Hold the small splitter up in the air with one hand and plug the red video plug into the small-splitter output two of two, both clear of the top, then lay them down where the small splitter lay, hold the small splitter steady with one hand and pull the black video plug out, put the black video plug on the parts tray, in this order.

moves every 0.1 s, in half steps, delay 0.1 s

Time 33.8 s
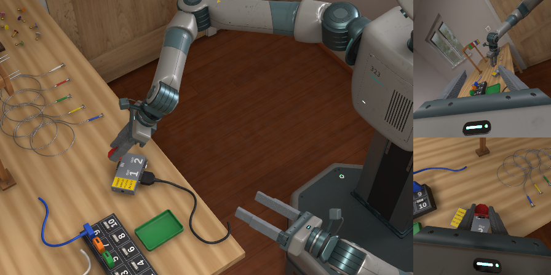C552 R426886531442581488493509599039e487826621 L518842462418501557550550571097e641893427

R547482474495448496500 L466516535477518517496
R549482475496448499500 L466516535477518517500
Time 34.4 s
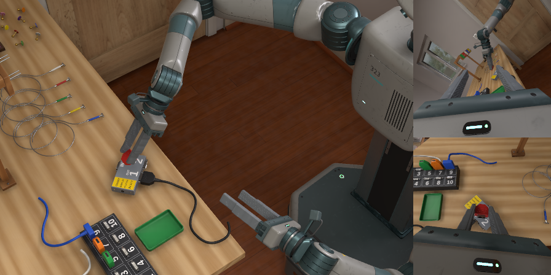C552 R437882525455582464452512587039e491824632 L509847471428502570551569551084e629891430

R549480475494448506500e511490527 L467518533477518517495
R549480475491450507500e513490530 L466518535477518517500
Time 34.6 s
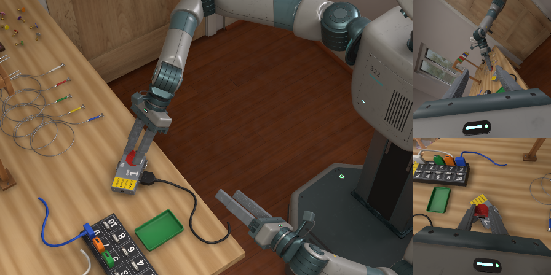C552 R441881523460581456440513579039e492823634 L507848473432503573551574544080e625890431

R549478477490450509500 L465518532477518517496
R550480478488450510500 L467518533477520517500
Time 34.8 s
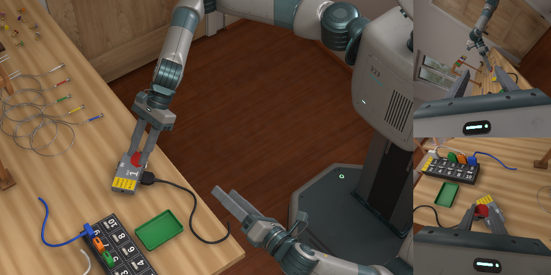C552 R444879521465579450429513569039e493822637 L504850476436505576549579536075e621889432

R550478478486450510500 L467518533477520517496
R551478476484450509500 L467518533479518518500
